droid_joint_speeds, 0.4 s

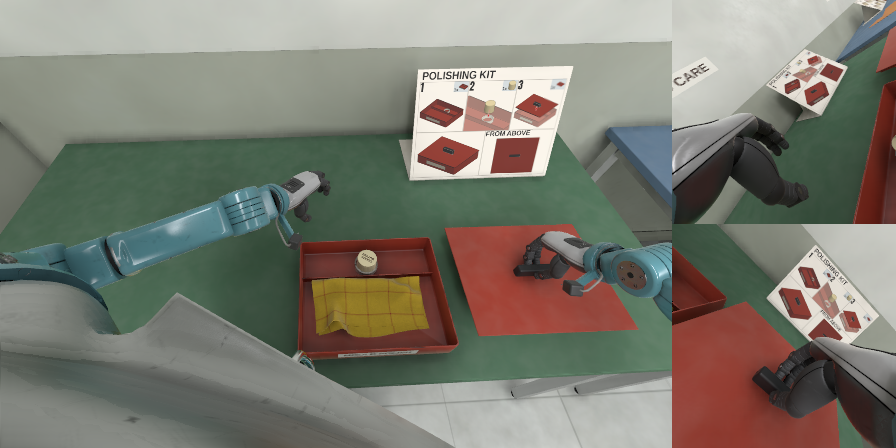R joints 57 38 -77 74 60 -36 10, 557 -205 99, 0 0 -100, 87 50 0, 12, tips 15 34 123, 24 61 124, 6 62 124. L joints 3 47 -27 113 1 -41 50, 470 278 142, 37 -3 -93, -92 8 -37, 57, tips 15 -11 124, 21 -82 125, 4 -83 126. Torso joints 448. Base. Camera 95 33 675, 52 27 -81, 46 -89 0

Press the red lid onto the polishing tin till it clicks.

[-0.13, -0.10, 0.06, 0.62, -0.74, -0.42, 0.83, 1.00, 0.000, 0.000, 0.000, 0.000, 0.000, 0.000, 0.000, 0.000, 0.000, 0.00, 0.00, 0.00, 0.00, 0.00, 0.00, 0.00, 0.41, 0.000, 0.000, 0.000, 0.000, 0.000, 0.000, 0.000, 0.000, 0.000, 0.000, 0.000, 0.000, 0.000]
